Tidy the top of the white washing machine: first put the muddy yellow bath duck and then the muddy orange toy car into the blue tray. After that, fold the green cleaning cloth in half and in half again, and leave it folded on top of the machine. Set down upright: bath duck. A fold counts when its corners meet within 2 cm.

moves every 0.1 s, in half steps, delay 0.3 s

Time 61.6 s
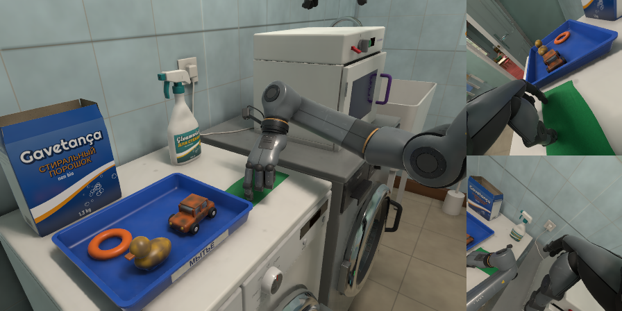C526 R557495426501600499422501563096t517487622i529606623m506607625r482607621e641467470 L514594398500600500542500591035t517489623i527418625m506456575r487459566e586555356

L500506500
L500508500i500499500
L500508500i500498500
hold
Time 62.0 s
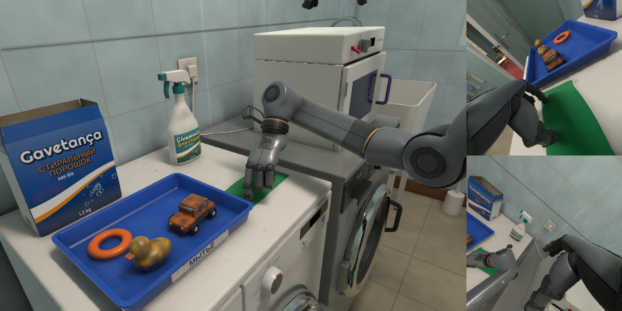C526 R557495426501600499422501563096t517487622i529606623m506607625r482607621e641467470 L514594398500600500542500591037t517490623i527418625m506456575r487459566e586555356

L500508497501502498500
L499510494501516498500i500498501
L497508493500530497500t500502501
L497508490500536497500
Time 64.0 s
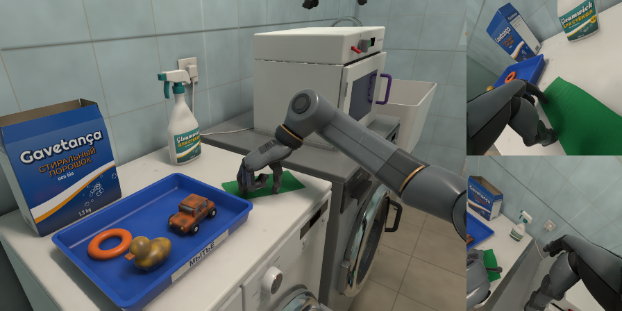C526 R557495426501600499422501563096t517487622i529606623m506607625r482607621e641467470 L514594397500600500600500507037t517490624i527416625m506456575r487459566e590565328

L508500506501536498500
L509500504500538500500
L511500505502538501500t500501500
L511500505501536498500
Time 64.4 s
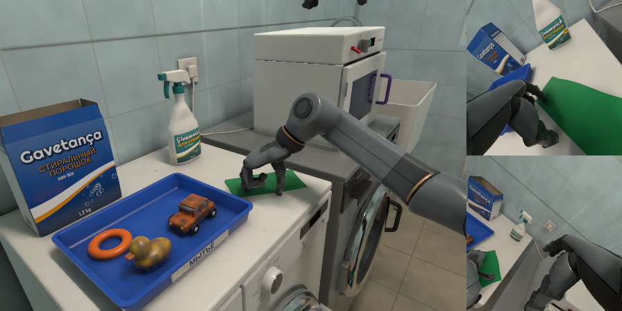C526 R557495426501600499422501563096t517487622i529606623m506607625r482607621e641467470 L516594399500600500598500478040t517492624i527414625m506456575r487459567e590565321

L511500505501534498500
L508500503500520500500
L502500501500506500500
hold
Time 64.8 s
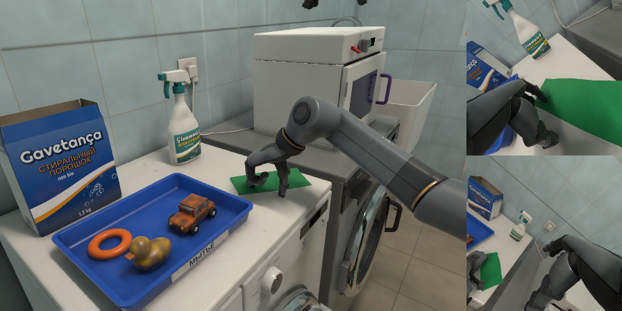C526 R557495426501600499422501563096t517487622i529606623m506607625r482607621e641467470 L518594400500600500588500452041t517493624i527414625m506456575r487459567e588564315

hold
hold
L505484511500488500500
L509472521500474500500
L513478529500458500500
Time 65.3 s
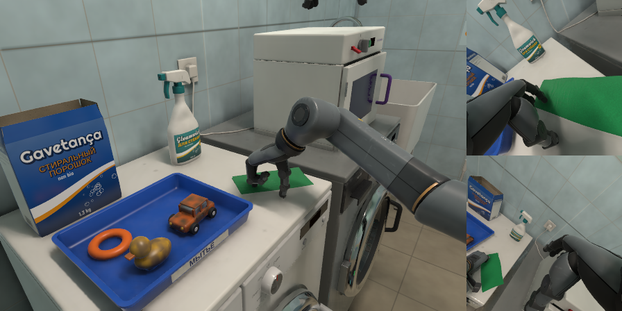C526 R557495426501600499422501563096t517487622i529606623m506607625r482607621e641467470 L519594400500600500585500447041t517493624i527414625m506456575r487459567e587563313

L517492534500442500500e502504563
L518498537499434502500e476494557
L514500535499432502500e459484554
L511502533500434500500e455478556
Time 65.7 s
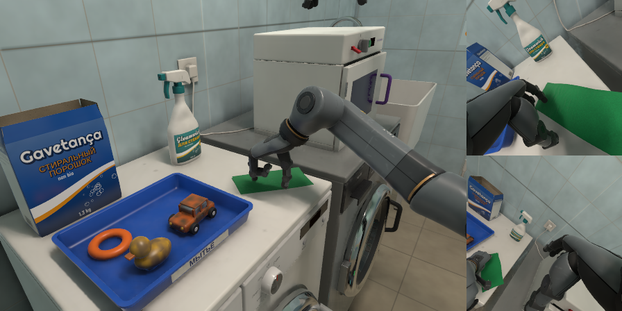C526 R557495426501600499422501563096t517487622i529606623m506607625r482607621e641467470 L520590404500600500593500463041t517493624i527414625m506456575r487459567e589565320

L512506528500442500500e469480557
L509516519500462500500e490488542
L506526509500482500500
L503520502
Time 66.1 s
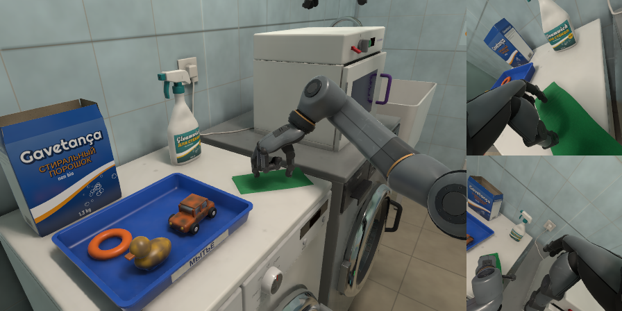C526 R557495426501600499422501563096t517487622i529606623m506607625r482607621e641467470 L524590412500600500598500518041t517493624i527414625m506456575r487459567e581561336

hold
Lt500501500i500502500
Lt500497500i499506500m500500499r500500499
Lt500493500i499509500m500500497r500500497
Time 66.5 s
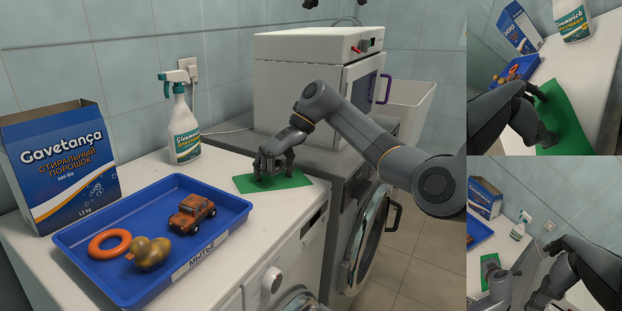C526 R557495426501600499422501563096t517487622i529606623m506607625r482607621e641467470 L525594414500600500595500531041t516493624i527415625m506456575r487459567e581560338

hold
Lm500500497r500500497
Li500504500m500500497r500500497
Li500503500m500500497
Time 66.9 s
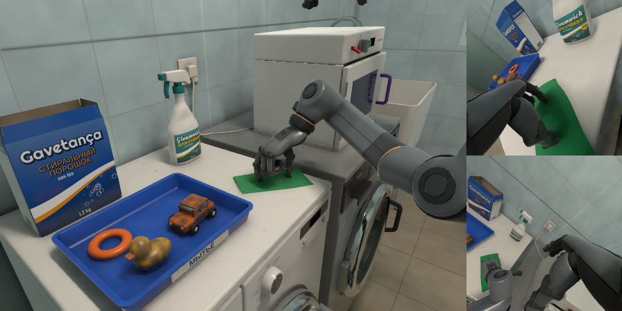C526 R557495426501600499422501563096t517487622i529606623m506607625r482607621e641467470 L525594414500600500595500531038t517492624i527419625m506456574r487459565e581560338

L500502500i500502500m500500497
Lm500500499
L500504500m500500501r500500501
L500506500m500500503r500500502
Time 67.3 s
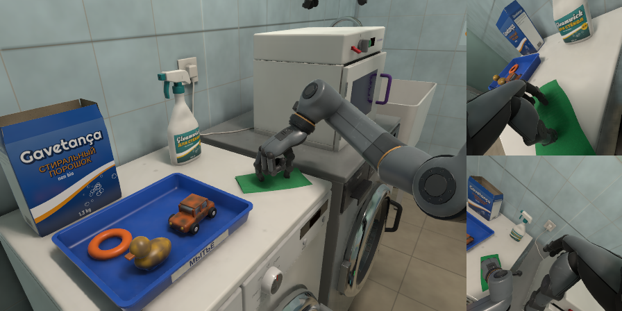C526 R557495426501600499422501563096t517487622i529606623m506607625r482607621e641467470 L525594414500600500595500531033t517488624i526422625m506456570r487459562e581561338

L500508500t500499500
L501508496500506500500m500500502r500500502
L502508487498520499500i500501500r500500502
L504508481498532499500m500500501
L505508476500534497500m500500501
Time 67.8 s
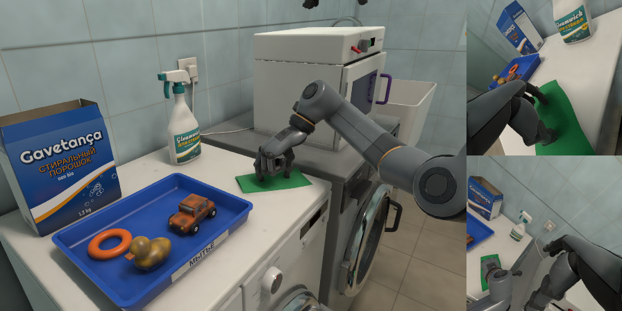C526 R557495426501600499422501563096t517487622i529606623m506607625r482607621e641467470 L525594414499600500595500531033t517489624i526422625m506456571r487459563e581560338

L506508475500534497500
L505508476500536500500m500500501
L505508476500536500500
L505508476498536499500r500500501
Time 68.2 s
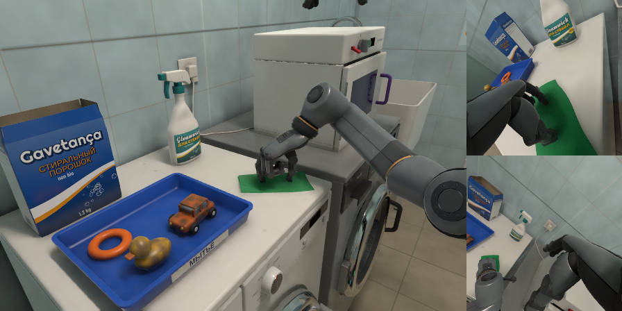C526 R557495426501600499422501563096t517487622i529606623m506607625r482607621e641467470 L526594410500600500600500509033t517489624i526421625m506456573r487459565e581562330

L503508475498536499500
L503508475498536499500
L505508476498534499500
L505508476498534499500
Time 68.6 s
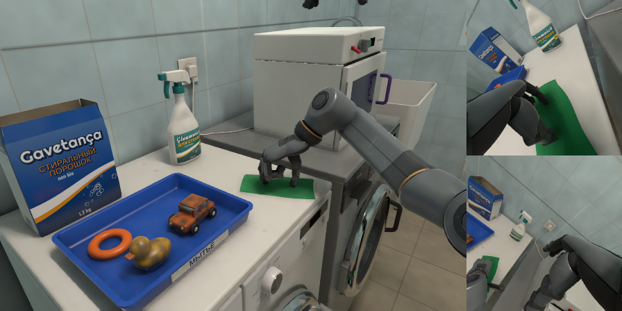C526 R557495426501600499422501563096t517487622i529606623m506607625r482607621e641467470 L527594405500600501598501479033t517488624i526421625m506456573r487459566e580561315

L505508476498536499500
L505508476498536499500
L504508481500530500500
hold
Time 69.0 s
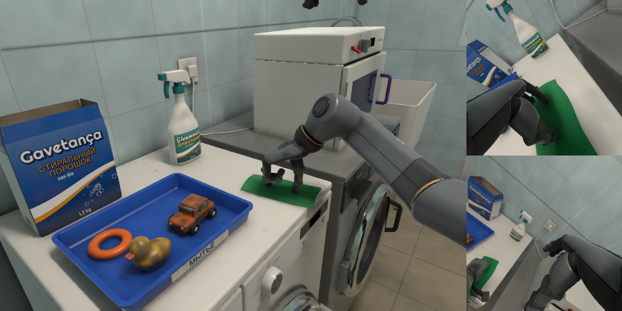C526 R557495426501600499422501563096t517487622i529606623m506607625r482607621e641467470 L527594401500600500591501458033t517488624i526421625m506456573r487459566e579559307

hold
L501508498498502499500
hold
hold
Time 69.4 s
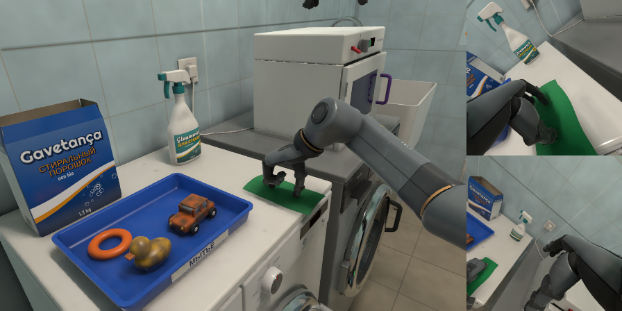C526 R557495426501600499422501563096t517487622i529606623m506607625r482607621e641467470 L528594399499600501583501444032t517488624i527421625m506456573r487459566e578556299

hold
hold
L502486497t500501500i500501500
L505466496502498501500t499503500i500498500m500500501
L518464496510490507500t500506500i501493500r500500501
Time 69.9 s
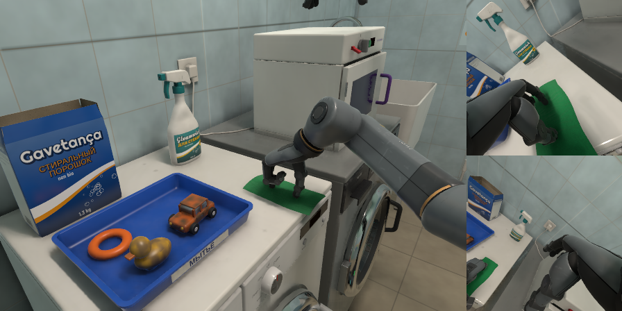C526 R557495426501600499422501563096t517487622i529606623m506607625r482607621e641467470 L528594399500600501582501443033t517488624i527421625m506456573r487459566e578556299

L535478488515484513500t500497500i500502500m500500501
L548492485520480517500t500496500
L550498485522478518500t500491499i499510499m500500498r500500498
L550502485523478519500t500498500i500502500m500500501r500501500e575508470
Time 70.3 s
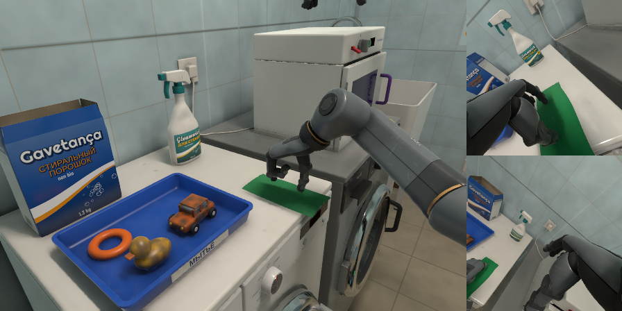C526 R557495426501600499422501563096t517487622i529606623m506607625r482607621e641467470 L531588398496600505585506448038t517491624i527417625m506456574r487459566e580557298

L551504487523478519500t500498500i500502500m500500501e576504473
L551504487523476519500i500498500r500500501e577502479
L549506486522476518500
L547514487520480517500
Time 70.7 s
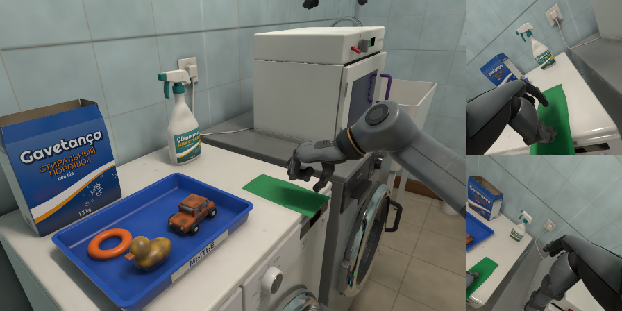C526 R557495426501600499422501563096t517487622i529606623m506607625r482607621e641467470 L541588395481596519590525465027t517485624i526425625m506456574r487460566e595559291

L541524490517484514500
L523538495510490510500
L508544499
L500528500
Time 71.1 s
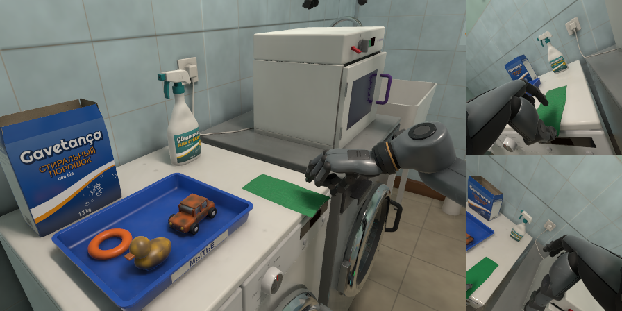C526 R557495426501600499422501563096t517487622i529606623m506607625r482607621e641467470 L552590392464588530590542487028t517484624i526423625m506456575r487460566e613559287

hold
hold
hold
L506510499
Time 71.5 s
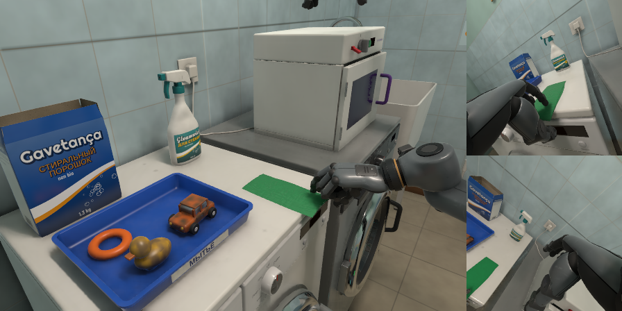C526 R557495426501600499422501563096t517487622i529606623m506607625r482607621e641467470 L552596392462587531589543489028t517484624i526423625m506456575r487460566e614559287

L507518500502500501500t500498500i500502500
Lt500496500i500503500
L498502499t500498500i500501500
L497498498
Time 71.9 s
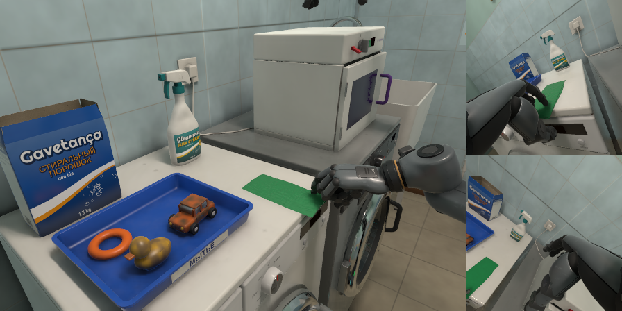C526 R557495426501600499422501563096t517487622i529606623m506607625r482607621e641467470 L553598392462587531589543489028t517484624i526423625m506456575r487460566e615559287

L496498499t500495499i499505499m500500499r500500499
Lt500498500i500502500m500501500r500500501
L497496500t500496500i500504500m500500501
L497496500t500497500i500503501m500500501r500500501
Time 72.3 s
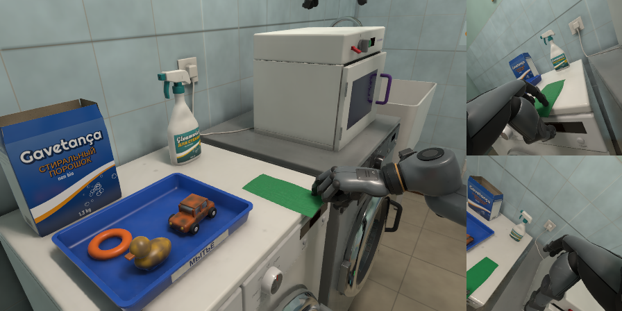C526 R557495426501600499422501563096t517487622i529606623m506607625r482607621e641467470 L553598391461586532589544489023t517481624i526426624m506456575r487460566e615559286

L496498499t500496500i500504500
L496498499t500496500i500504500
L497496500t500496500i500505500
L497496500t500496500
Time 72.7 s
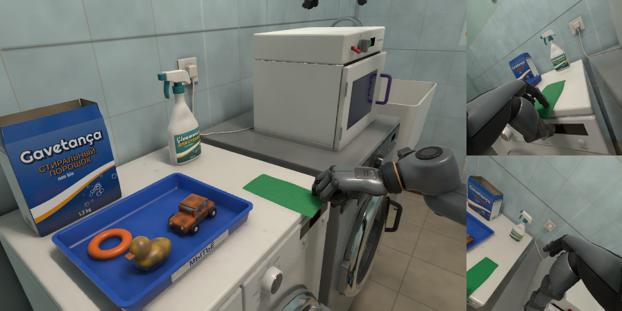C526 R557495426501600499422501563096t517487622i529606623m506607625r482607621e641467470 L552597392461587532589544489017t517477623i526430625m506456575r487460567e614559287

L497496500t500496500i500504500
L497496500t500496500i500505500
L497496500t500496500i500505500
L496496499t500496500i500506500
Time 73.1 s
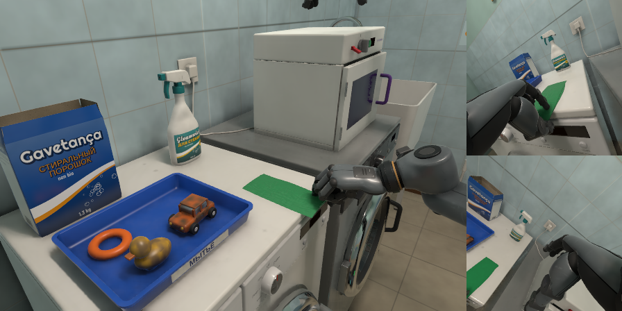C526 R557495426501600499422501563096t517487622i529606623m506607625r482607621e641467470 L551597392461586532589544489011t517473624i525434625m506456575r487460567e614559287

L496496499t500495500i499507500
L497496500t500495500i499507499
L498496499t500494500i499509499
Lt501493500i500504499
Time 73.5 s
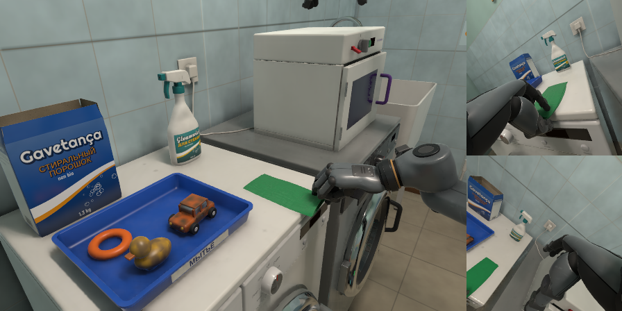C526 R557495426501600499422501563096t517487622i529606623m506607625r482607621e641467470 L550596392461586532589544489005t517469624i525438626m506456575r487460567e614559287

L499498502t501493499
L494482505498500496500t501491499
L487462511496500495500t501492499
L478448516493500490500t501493499e481514526
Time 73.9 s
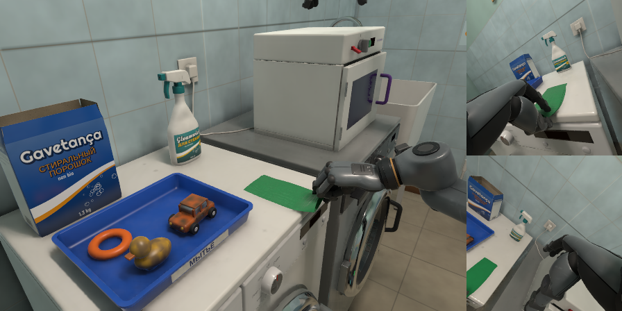C526 R557495426501600499422501563096t517487622i529606623m506607625r482607621e641467470 L550595391461586532589544489001t516466625i525440626m506456575r487460567e614559287

L472444522488500486500t500494500e471520543
L470454525484500481500t500497500i500503499e467524560
L470464525482500477500t500495498i499508498m500500498r500500498e463524572
L470468525480500476500t501491496i499512496m500500497r500500497e457522580
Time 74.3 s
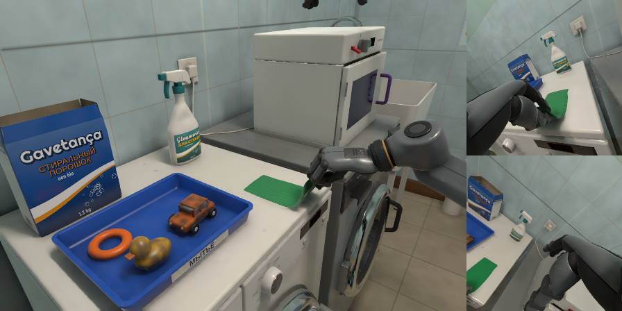C526 R557495426501600499422501563096t517487622i529606623m506607625r482607621e641467470 L546585395468591527592537487000t517458624i525441626m506456575r487460567e610562293

L472470525482500477500r500500497e456514579
L479476519486500482500m500500497r500500497
L486484512489500487500m500500497r500500497
L494492505m500500497r500500497
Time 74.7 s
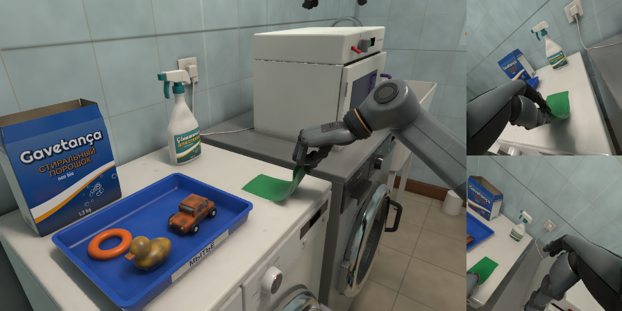C526 R557495426501600499422501563096t517487622i529606623m506607625r482607621e641467470 L541579399482597516596521483000t516458624i524443625m506456573r487460565e604566305

L497496500m500500497r500500497
Lm500500497r500500497
Lm500500497
Lm500500497r500499497
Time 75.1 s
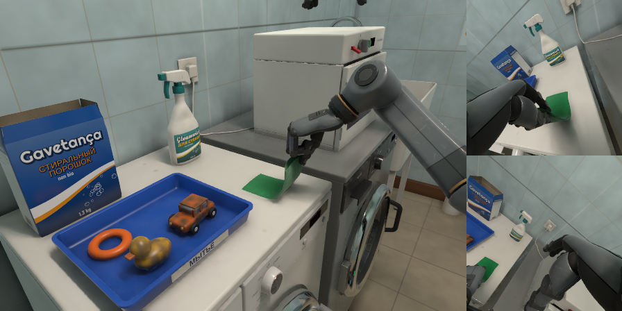C526 R557495426501600499422501563096t517487622i529606623m506607625r482607621e641467470 L538576401490599509598512481000t516458624i524443625m506456570r487460561e598567315

L499500502498500499500m500500497
L493502507493498493500
L483506513489498485500m500499498r500499499
L476508520484500478500e451492551
L471510523480500473500r500499499e430482556
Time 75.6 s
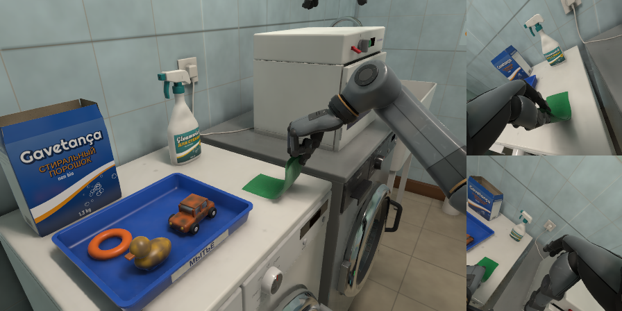C526 R557495426501600499422501563096t517487622i529606623m506607625r482607621e641467470 L538576401490599508598511482000t516458624i524443625m506456565r487459557e597567317

L465512524477498471500e433476563
L466516527478498472500e436472562
L466518527480500476500e439470550
L464522526484500481500e451470544
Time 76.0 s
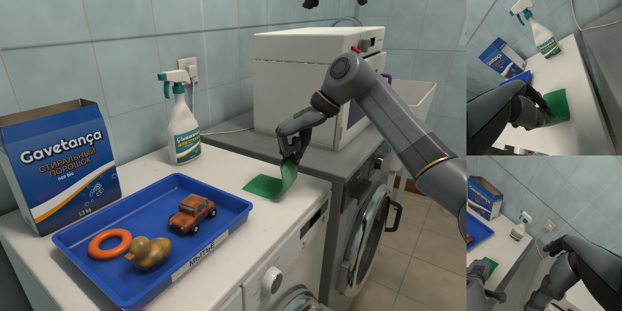C526 R557495426501600499422501563096t517487622i529606623m506607625r482607621e641467470 L533578405508600494598491482000t516458624i524443625m506455563r486458556e585563329

L468524524489500485500
L472526522492498487500
L473524520493498490500e471476526
L474520519493498493500e466472517
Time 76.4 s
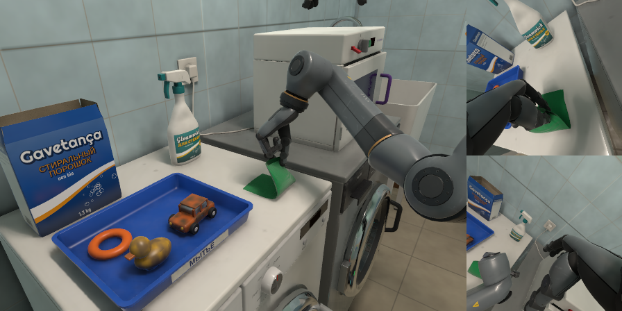C526 R557495426501600499422501563096t517487622i529606623m506607625r482607621e641467470 L527582410523595481595474485000t516458624i524443625m506455563r486457556e576558338

L477520515495498494500e473476517
L479520515496500495500
L482518514496500495500
L485514514498500496500
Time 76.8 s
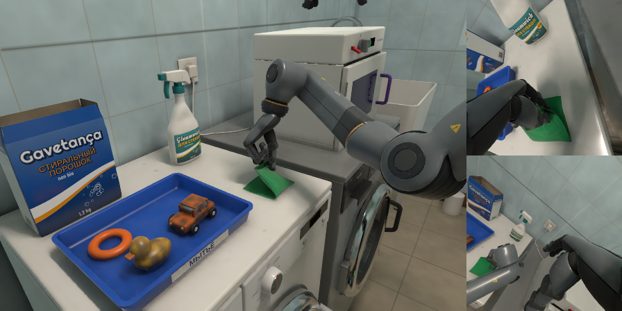C526 R557495426501600499422501563096t517487622i529606623m506607625r482607621e641467470 L521587414532592475593465489000t516458624i524443625m506455563r486457556e569553345

L493508507500500497500
L497504500
hold
hold
